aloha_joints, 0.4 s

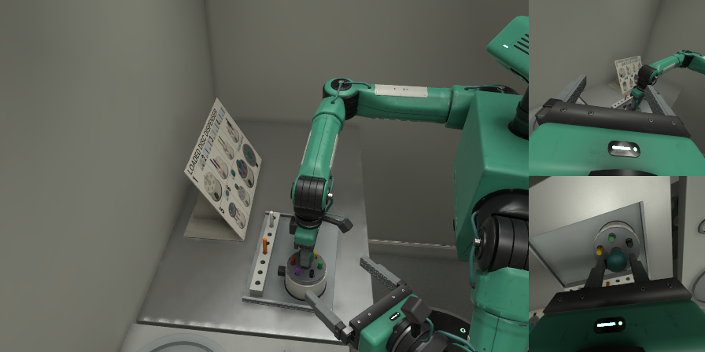R joints 89 -1 -97 92 -91 83 -89, 469 149 932, 0 0 -100, -4 100 0, 46. L joints 0 36 66 137 -72 83 -15, 357 428 1217, 80 -59 -7, -60 -80 -3, 110. Torso joints 635. Base. Camera 330 859 1777, 26 -73 -63, -95 -31 -2
[-0.006, 0.634, 1.154, 2.385, -1.252, 1.454, -0.266, 1.00, 1.556, -0.022, -1.692, 1.607, -1.589, 1.448, -1.547, 0.42, 0.635, 0.000, 0.000, 0.000]

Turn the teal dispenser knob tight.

[-0.006, 0.634, 1.154, 2.385, -1.252, 1.454, -0.266, 1.00, 1.560, -0.024, -1.696, 1.608, -1.587, 1.448, -2.451, 0.42, 0.635, 0.000, 0.000, 0.000]
